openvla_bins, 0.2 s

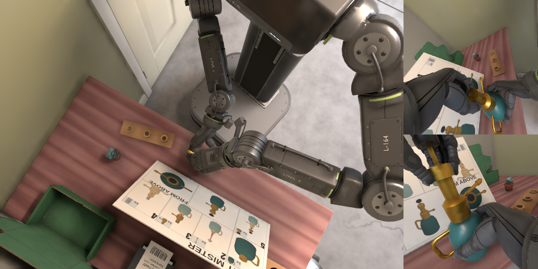R 14 84 1064, 24 88 40, -96 28 -5, 68, tips 14 -3 105, 19 77 106, 5 78 106, -9 77 103, -24 76 92. L 16 66 945, 0 17 99, 99 -14 2, 27, tips 13 -19 105, 18 -60 106, 3 -58 106, -11 -57 102, -23 -59 92. Base. Camera 1106, 0 -16 -99

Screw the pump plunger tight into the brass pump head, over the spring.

128 128 128 128 128 128 168 128 128 128 128 128 128 128 128 128 128 128 128 128 128 128 129 127 128 128 138 190 32 130 111 122 127 139 125 128 131 126 128 131 128 128 130 128 128 128 128
